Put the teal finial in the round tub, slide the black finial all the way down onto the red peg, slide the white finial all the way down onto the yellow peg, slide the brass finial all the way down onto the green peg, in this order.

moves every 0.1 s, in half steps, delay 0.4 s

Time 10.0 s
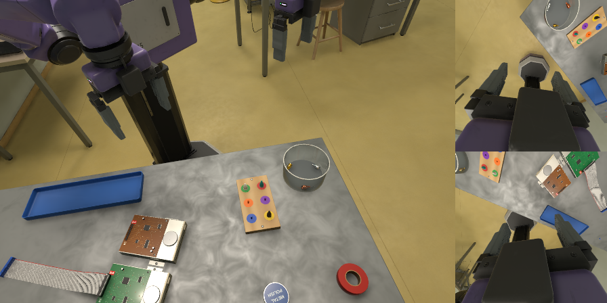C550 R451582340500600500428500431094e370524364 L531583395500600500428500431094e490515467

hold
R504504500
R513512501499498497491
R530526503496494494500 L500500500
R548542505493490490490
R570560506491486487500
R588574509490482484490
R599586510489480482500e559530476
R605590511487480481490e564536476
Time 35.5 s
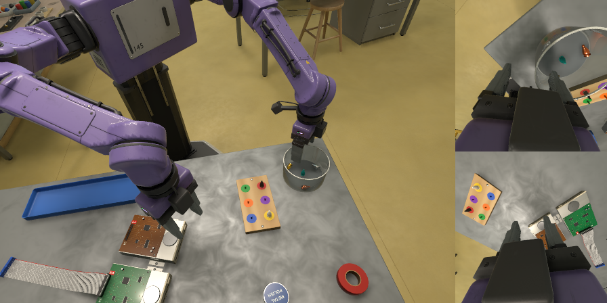C550 R467622305512599492441500419050e388552349 L541653373499600500442500418080e503567440

L483498527
L483498527
L487498523
L491500516
L496500509
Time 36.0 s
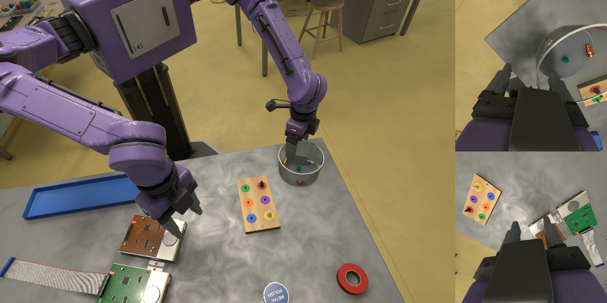C550 R467622305512599492441500419050e388552349 L538654378500600500442500418080e502558441

hold
hold
hold
L501494498
L502486496
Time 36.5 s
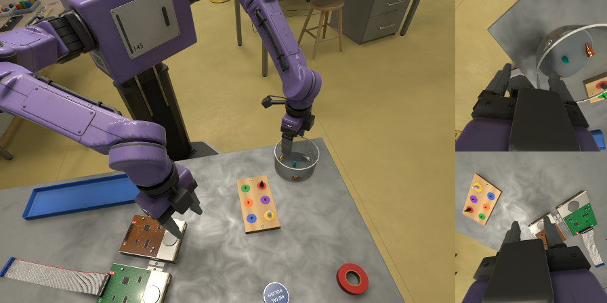C550 R467622305512599492441500419050e388552349 L535654381500600500442500418080e501553442

L502466495
L503446493500500500495
L501428487
L495422482500498500482
L486436467
L477458454501496498481
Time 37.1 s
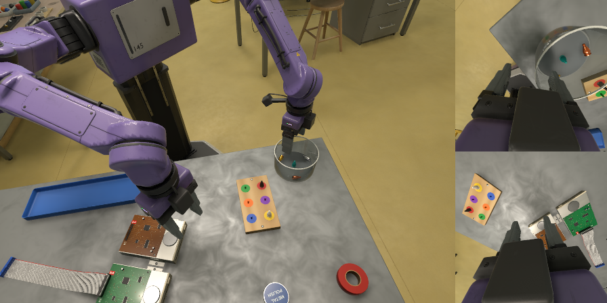C550 R467622305512599492441500419050e388552349 L536651381500600500442500418080e501552443

L469484442500496500500
L468498439500496500493e495550478
L473504448
L480506462
L488504479500498500500
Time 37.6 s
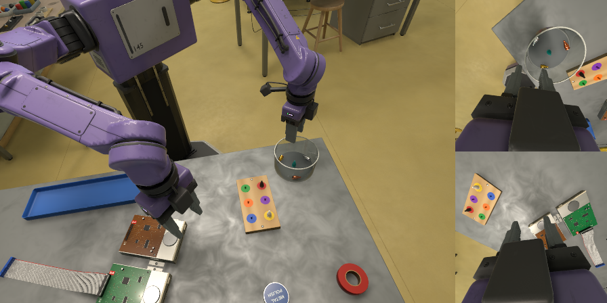C550 R467622305512599492441500419050e388552349 L534639375500600500444500417038e499548443

hold
hold
hold
hold
hold
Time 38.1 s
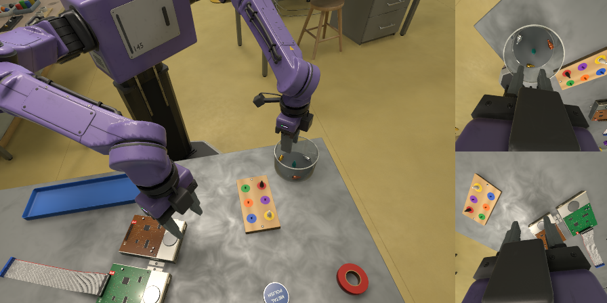C550 R467622305512599492441500419050e388551349 L529640367500600500445500416031e497556439

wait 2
L500510500
L499522502501498503500
L498542504504496506500
L496558505505494509500
L496570505
L494572504502498505500
L494562504501498503500
